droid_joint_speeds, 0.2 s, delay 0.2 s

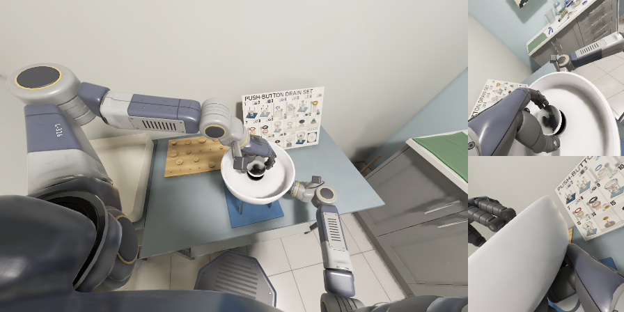R joints 58 10 -63 86 92 -73 -2, 403 6 138, -42 90 -14, 91 42 0, 15, tips 15 27 124, 15 68 125, 7 46 63, -10 43 56, -22 42 51. L joints 39 103 -94 114 90 -46 17, 401 13 236, 0 1 -100, -48 88 1, 66, tips 15 -6 125, 23 -87 125, 6 -87 125, -10 -40 66, -21 -39 59. Torso joints 624. Base. Head 13 52. Camera 106 18 659, 60 14 -79, 23 -97 0

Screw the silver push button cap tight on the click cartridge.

[0.01, -0.01, 0.00, -0.02, 0.00, -0.01, -0.03, 1.00, 0.000, 0.000, 0.000, 0.000, 0.000, 0.000, 0.000, 0.000, 0.000, 0.000, 0.000, 0.000, 0.000, 0.000, 0.000, -0.62, -0.37, 0.23, 0.15, -0.92, -1.62, 2.08, 0.31, 0.000, 0.000, 0.000, 0.000, 0.000, 0.000, 0.000, 0.000, 0.000, 0.000, 0.000, 0.000, 0.000, 0.000, 0.000, 0.008, 0.000, 0.000, 0.00, 0.00, 0.00]
